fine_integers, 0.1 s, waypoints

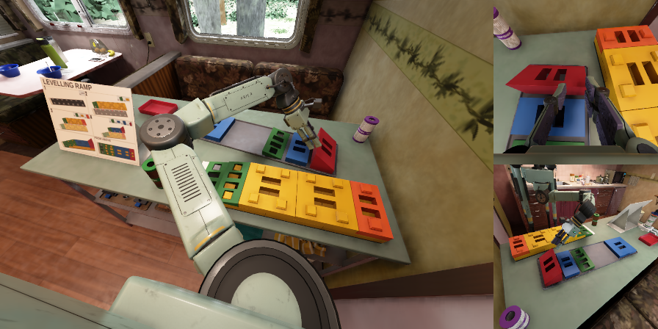R 741 -113 131, -7 -67 -74, -99 11 0, 32. Base. Head 14 50. Camera 230 19 542, 62 15 -77, 24 -97 0
74090,-11303,13064,16766,-18752,6505,3248,0,0,0,2430,8730

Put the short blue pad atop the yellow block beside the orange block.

79393,-8810,8992,16867,-18739,6535,3248,13,-70,0,2261,8747
